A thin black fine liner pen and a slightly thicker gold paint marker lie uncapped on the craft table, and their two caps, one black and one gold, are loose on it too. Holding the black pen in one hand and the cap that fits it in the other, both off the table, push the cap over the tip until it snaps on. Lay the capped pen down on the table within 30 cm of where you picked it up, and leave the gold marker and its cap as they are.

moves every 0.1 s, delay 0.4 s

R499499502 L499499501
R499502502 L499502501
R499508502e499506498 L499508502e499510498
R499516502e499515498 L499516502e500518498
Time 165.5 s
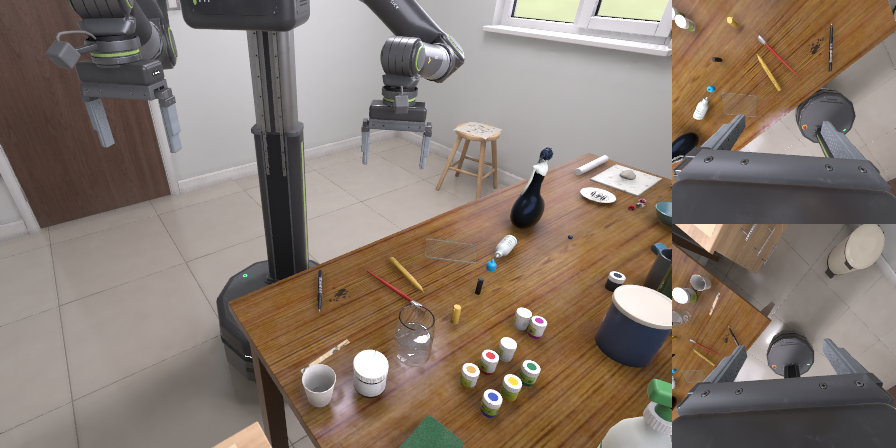C532 R421563401500600500402500518110e405535468 L530592449500600500402500518110e563549514

R499522501e499520499 L500522501e498523499
R499524501e499519499 L500524500e496524500
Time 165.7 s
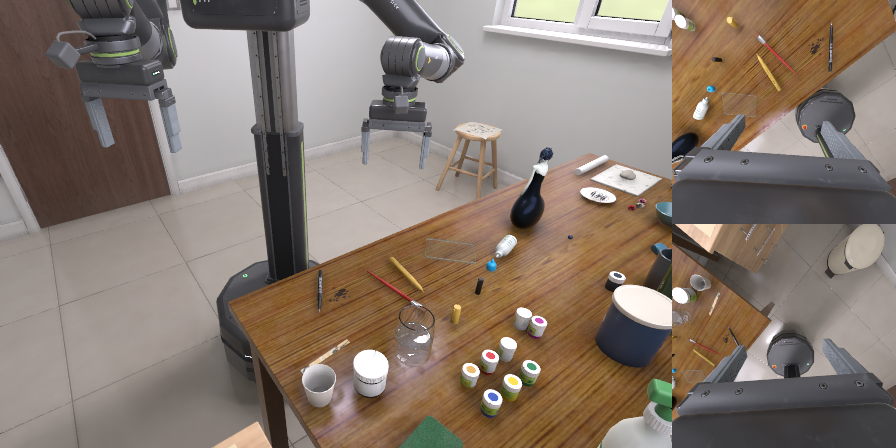C532 R421563401500600500402500518110e405535468 L530592449500600500402500518110e563549513

R499522502e500518499 L499521501e497523499
R499518502e500517498 L499518502e499521498
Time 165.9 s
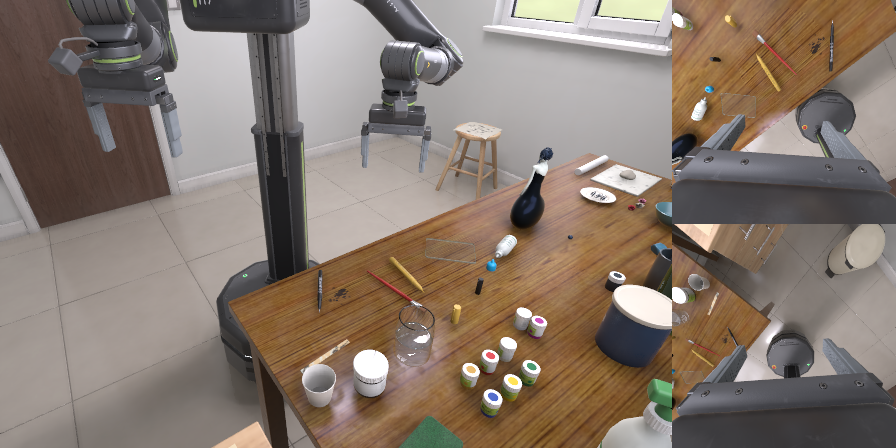C532 R421566402500600500402500518110e405536468 L530595449500600500402500518110e562550514

R499517502e499517498 L499517502e500520498
R499513502e499515497 L499513501e502517496
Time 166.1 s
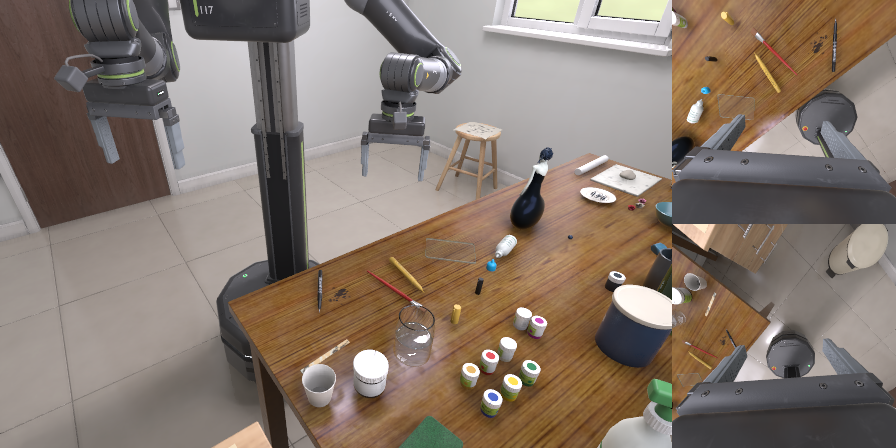C532 R421573401500600500402500518110e405544468 L530602449500600500402500518110e562558514

R499506501e499508497 L500506501e502510496
hold
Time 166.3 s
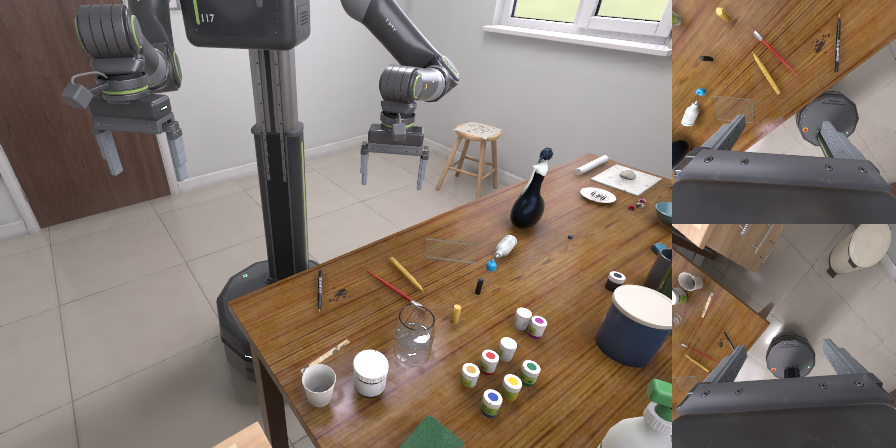C532 R421576401500600500402500518110e405546468 L530605449500600500402500518110e562560514

R499499502
hold
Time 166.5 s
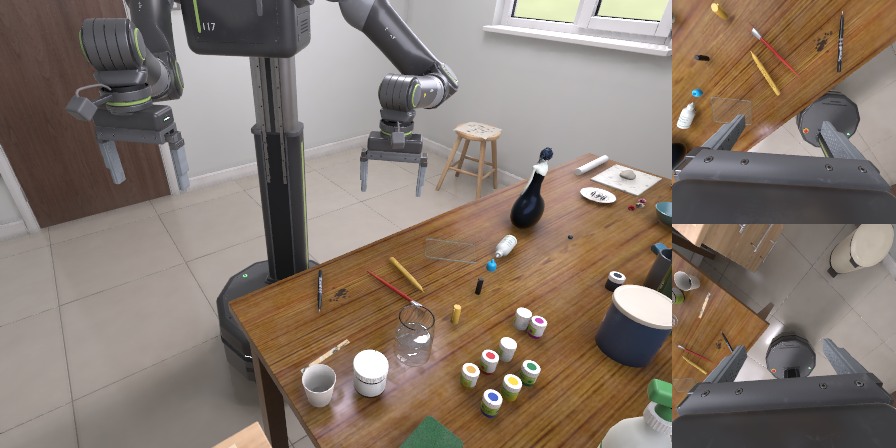C532 R421580401500600500402500518110e405550468 L530609449500600500402500518110e562565514

hold
R502499501497494498460 L503502499497498500460
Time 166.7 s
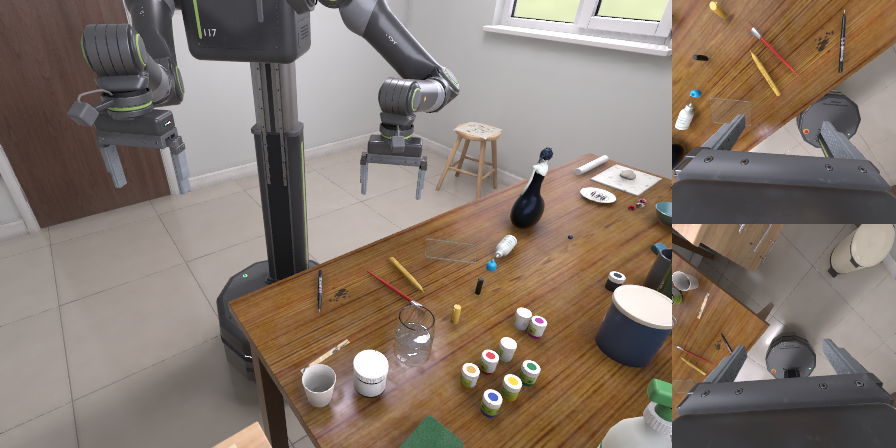C532 R421581401500600500402500518110e405553468 L530610449500600500402500518110e563567513

R504498500494488496460 L508506496495496499460
R507497499492483495460 L513509495493495499460
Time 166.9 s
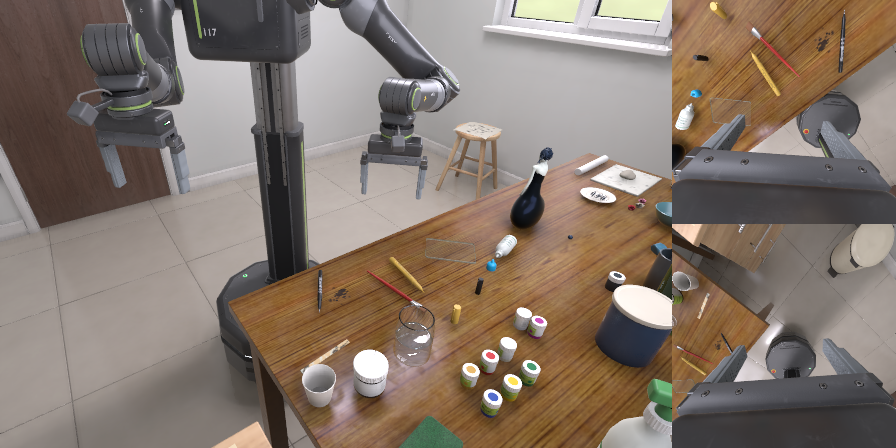C532 R421581401500600500402500518110e405553468 L530610449500600500402500518110e563567514

R509497499491479494500 L517511494490494499500
R510497499489476493460 L519512492489492499500
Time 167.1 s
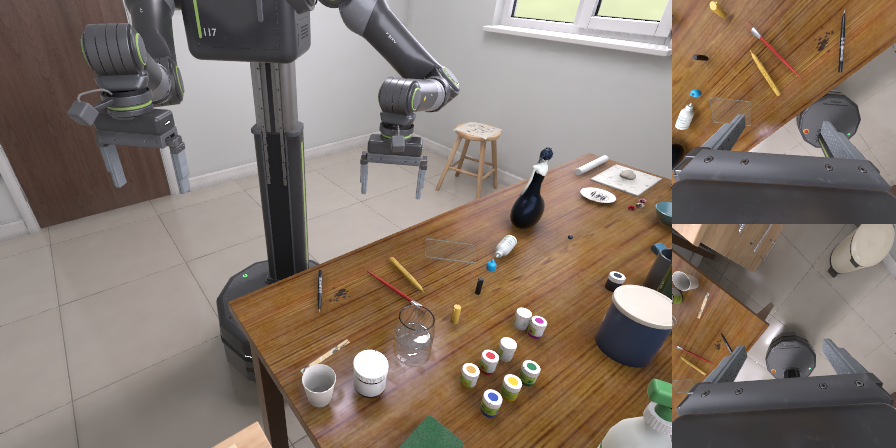C532 R421581401500600499401500517110e405553468 L530610449500600499402500518110e563567514

R511496499488475492460 L520513491488491498460
R511496499488474492466 L521513491488491498460
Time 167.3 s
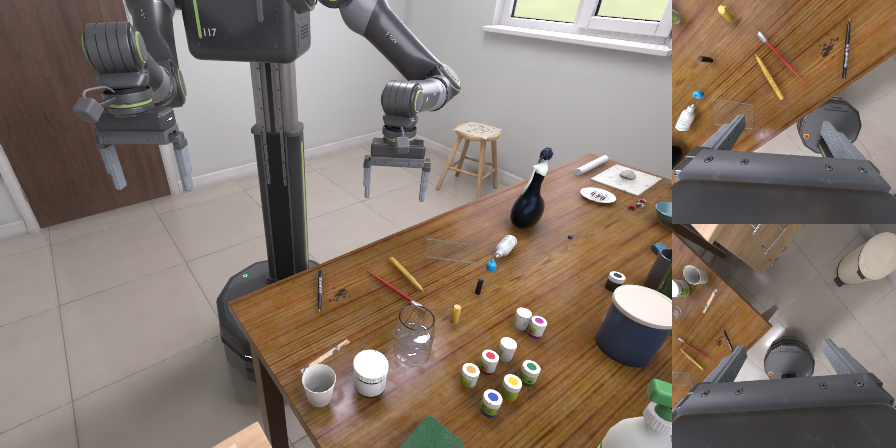C532 R422581401504600494400504506105e405555469 L533612447501600495401501514110e564566515

R510496499489474492500 L521513492488492499464
R510496499489475492500 L521514492488492498500
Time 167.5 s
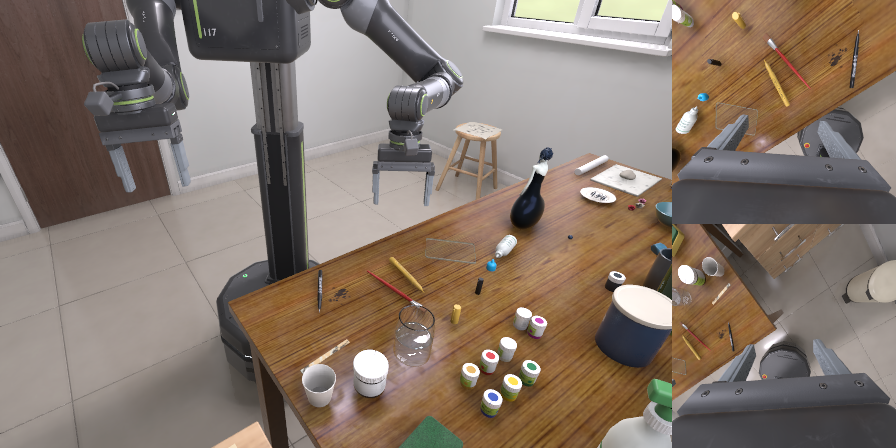C532 R426580400513598487402510482070e406559472 L538616445502599486400503507086e567563520

R511496500488475492500 L521514491488491498500
R511495501488474492500 L521513491488491499500
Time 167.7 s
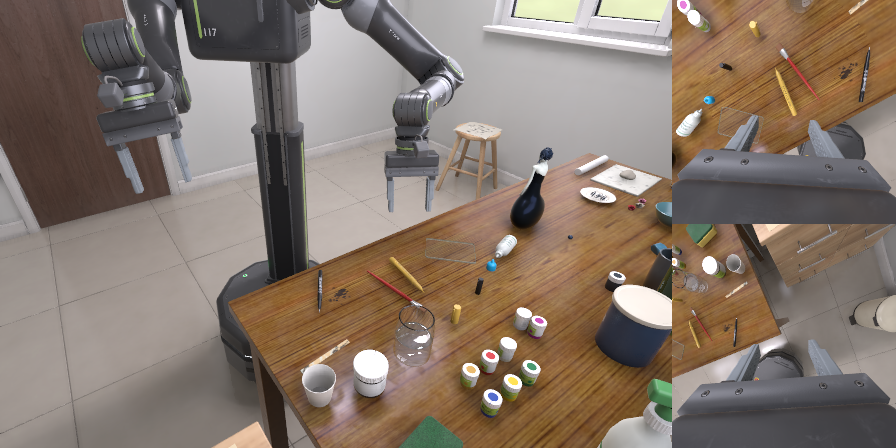C532 R428579400522596481409514462055e405561474 L543619443505597477400505499057e567562524

R511495501488474492500 L521512491487492499500
R511495501488475492500 L521512492487492498500
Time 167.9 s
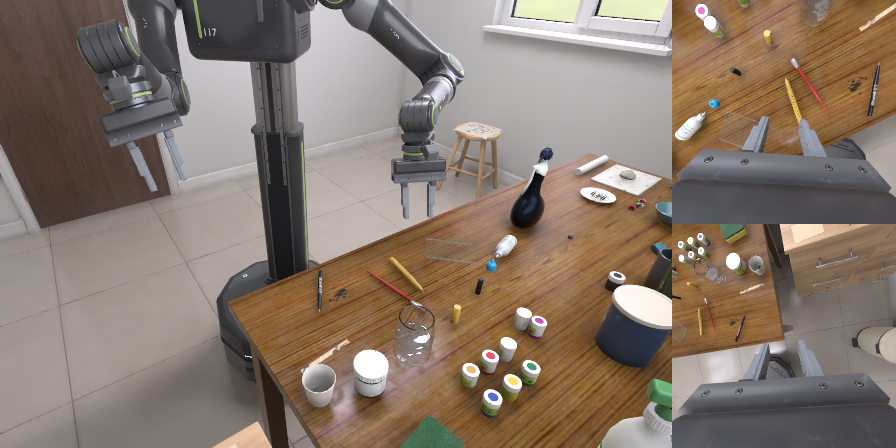C532 R431578399532592479419515443036e403562475 L548622441508595469400506493035e567562527

R511495502489475492500 L521513492488491498500
R511495502489474492500 L521513492488491498500
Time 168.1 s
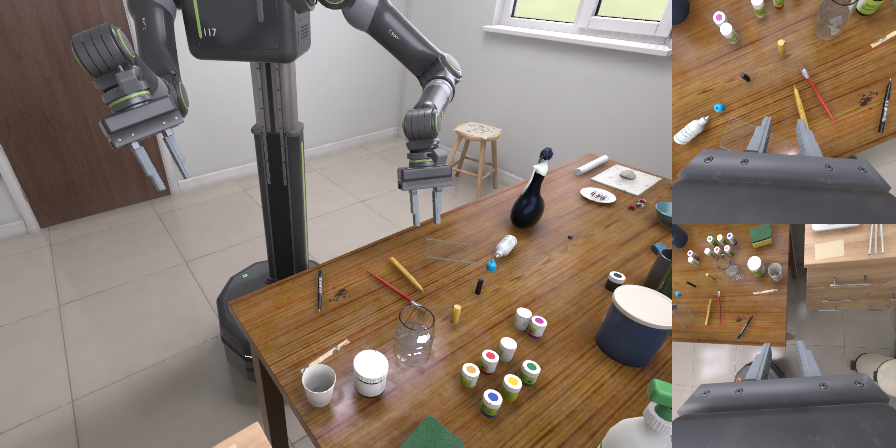C532 R433578399540589478429514431036e403563475 L552625439511592463401506487035e567562528

R510495502488474492500 L521512492488491498500
R510495503488475492500 L521513492489491499500
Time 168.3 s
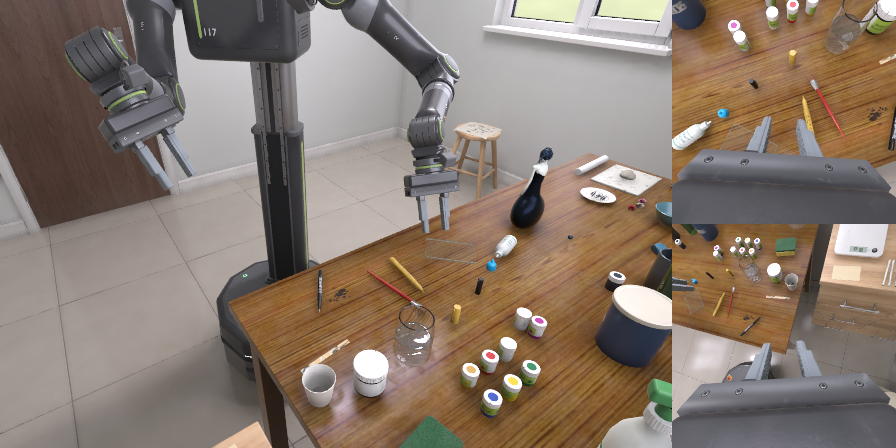C532 R436576399552583479450510414036e399564475 L558628437515587453402506479035e566563532

R510495503488475492500 L520513492489492499500
R510495503488474492500 L517513493491494498500
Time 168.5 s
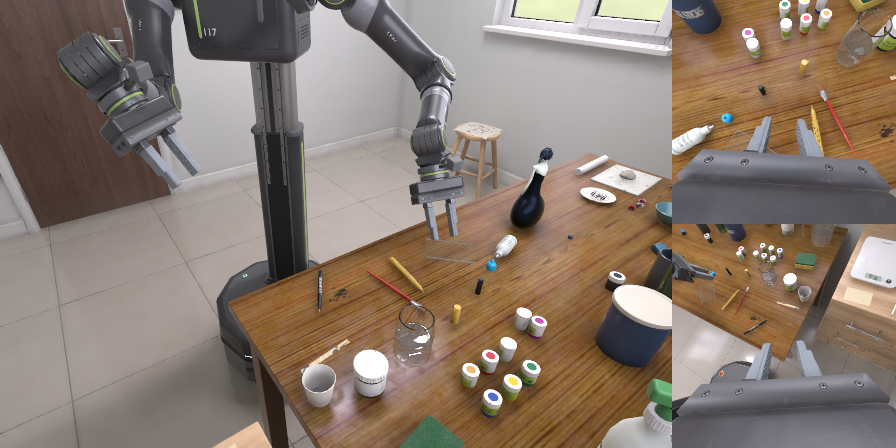C532 R438576399558579483464507407036e398564475 L562631435519584448404505473035e565564533

R509494504488474492500 L512513493494496499500
R508495504489475493500 L508511493496497499500
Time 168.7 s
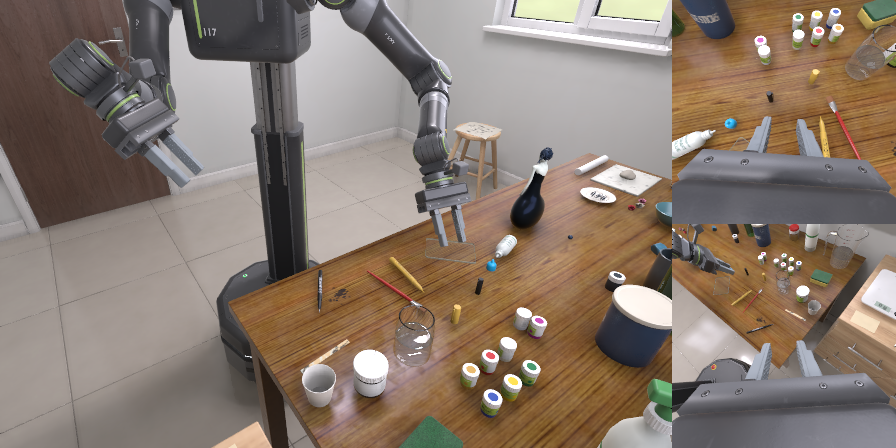C532 R441575399566574489483500401036e396563473 L567634433523579443406503466035e563566534

R508496504489476493500 L505510496497498499500
R507496504490479493500 L503506498
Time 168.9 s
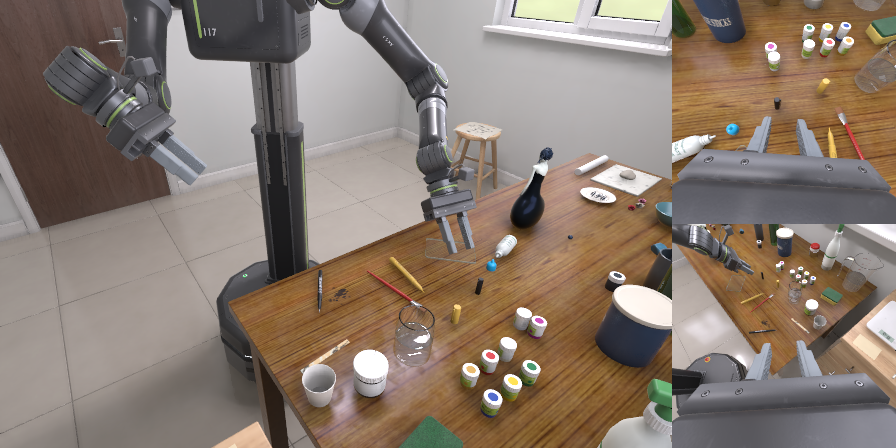C532 R443574400572569496503491400036e394561472 L571637431527574438408501461035e561569534

R505496504492483495500 L501503499499499500500
R503496504494487496500 L500501500
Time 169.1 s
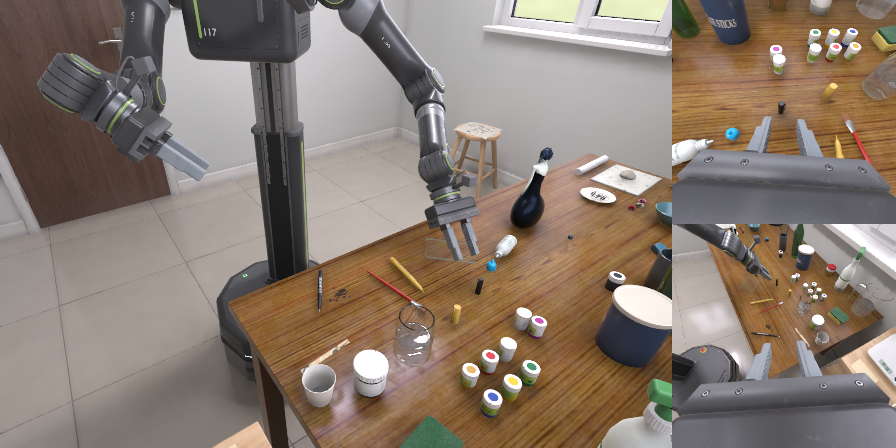C532 R445573400576565505522482404036e393558469 L574640429530571436409500458035e558571532

R502497503495491497500
R500498503497495498500
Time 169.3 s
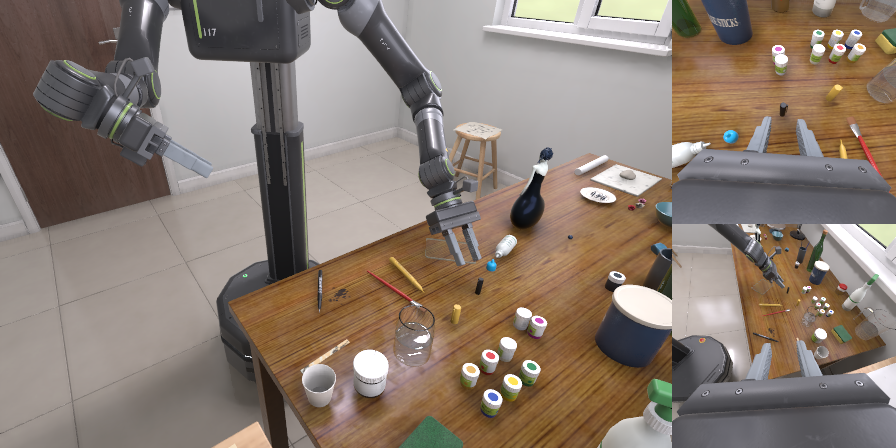C532 R448572401578561514537473411036e393553465 L575643428531570435410500457035e557573531

hold
R499499502
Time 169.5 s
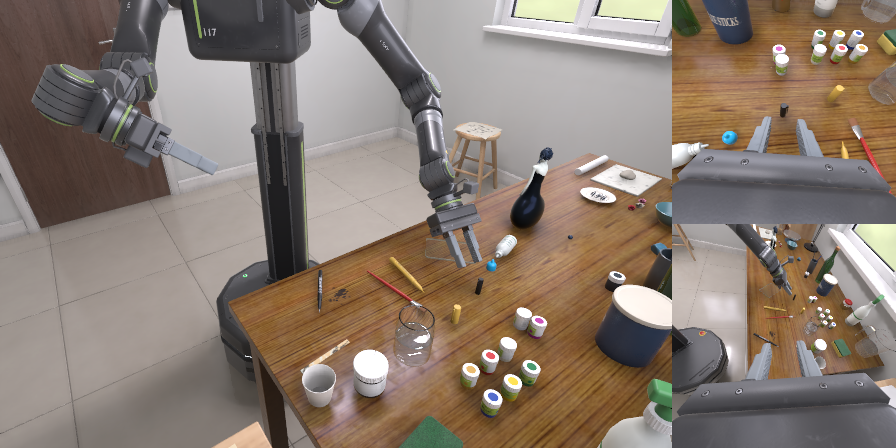C532 R449572401578559520547467418036e393549463 L575643428531570435410500457035e556573530

hold
hold
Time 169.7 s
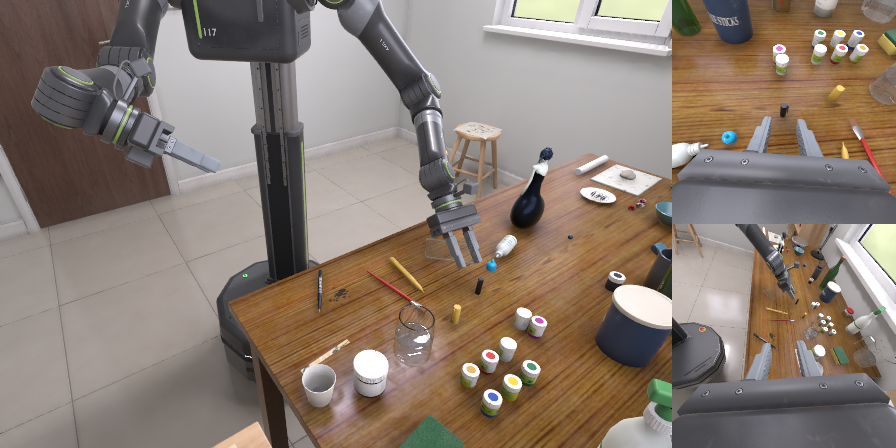C532 R449571401578558523551463422036e393546461 L575643428531570435410500457035e556574530

hold
R499499503
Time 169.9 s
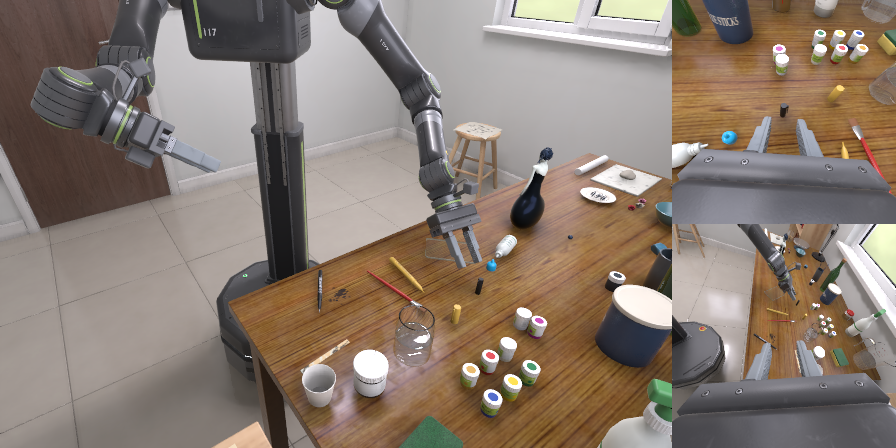C532 R449571402578558524551462423036e393546461 L575643428531570435410500457035e556574530

R498498504 L499498502
hold
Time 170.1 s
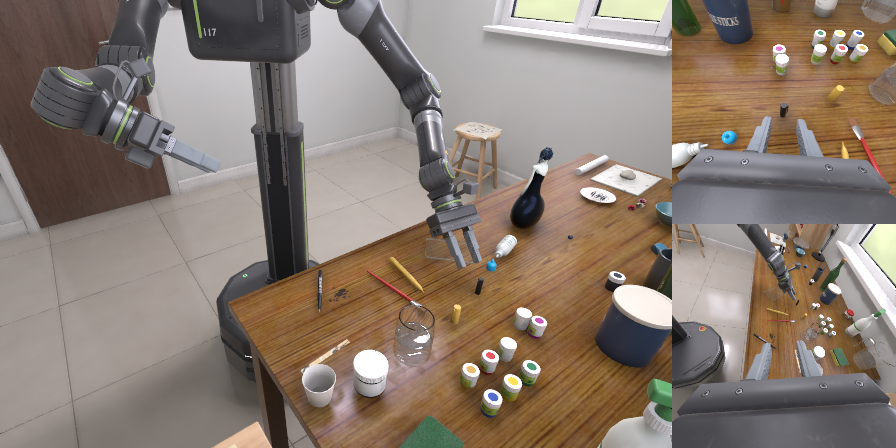C532 R449571401578558524551463423036e393546461 L575643428531570435410500457035e556574530

hold
hold
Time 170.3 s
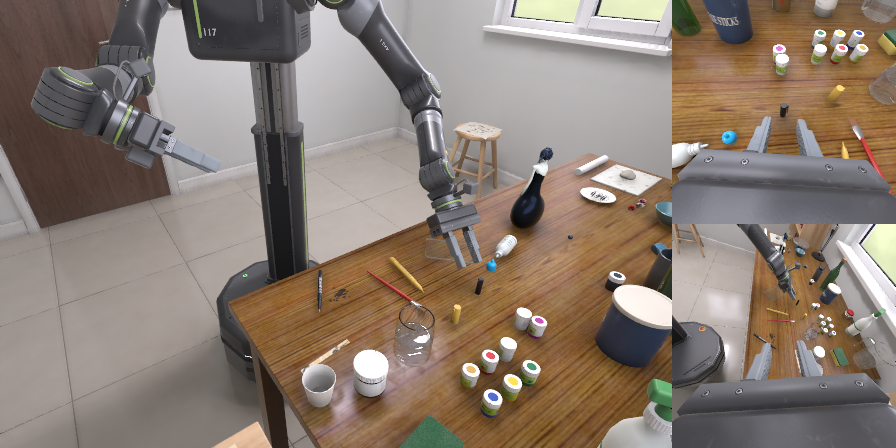C532 R449571401578558523551463423036e393546461 L575643428531570435410500457035e556574530

L501505498
L504511493
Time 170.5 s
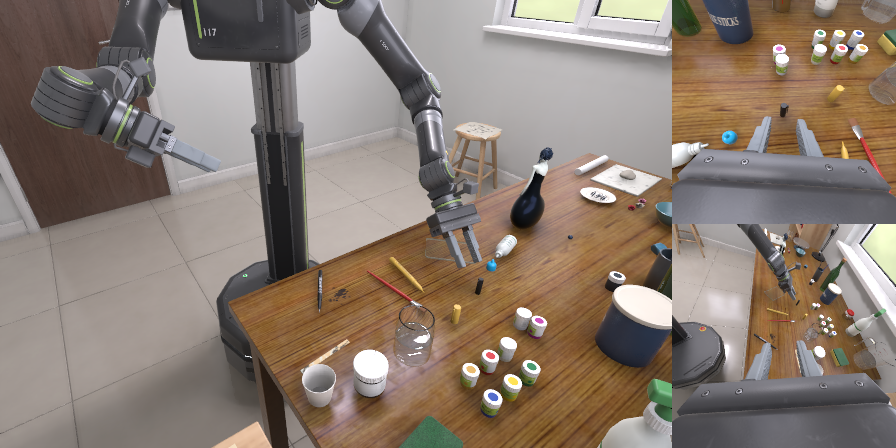C532 R449571402578558524551463423036e393546461 L575643428531570435410500457035e556573530

L505515490
L505517489
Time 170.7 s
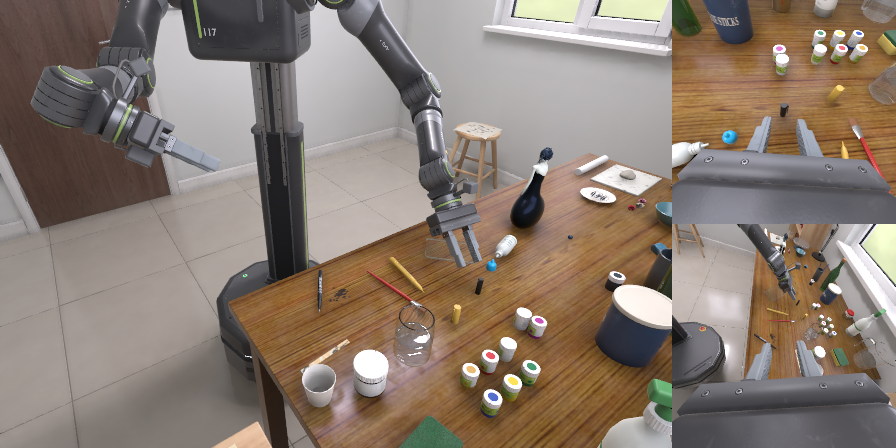C532 R449571402578558524551463423036e393546461 L575643428531570435410500457035e556573531

L504515489
L504510491
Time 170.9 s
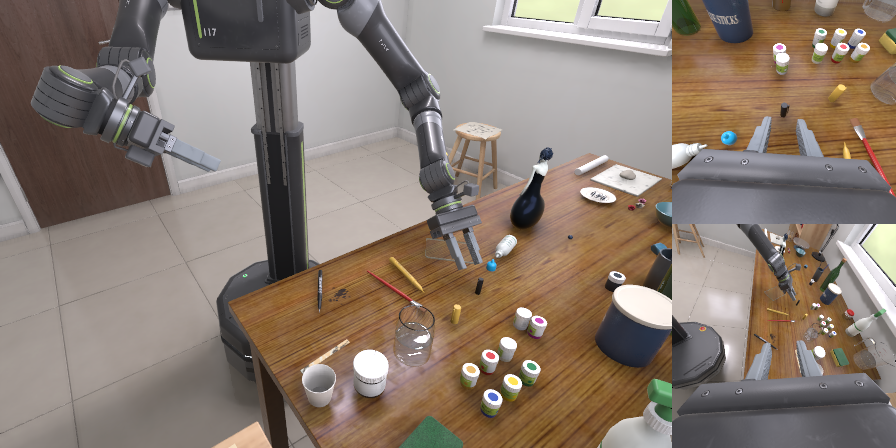C532 R449571402578558523551463423036e393546461 L576646427531570435410500457035e555575528

L503506494
L502504496
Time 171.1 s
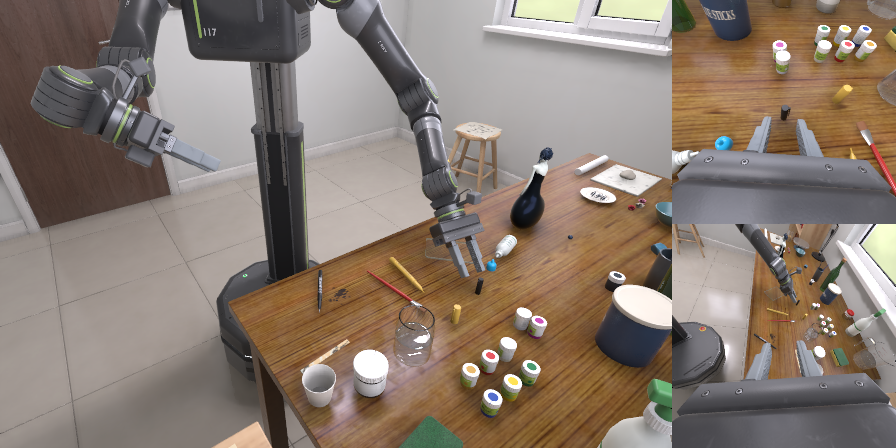C532 R449571402578558523551463423036e393546461 L578650424531570435410500457035e553577524

hold
hold
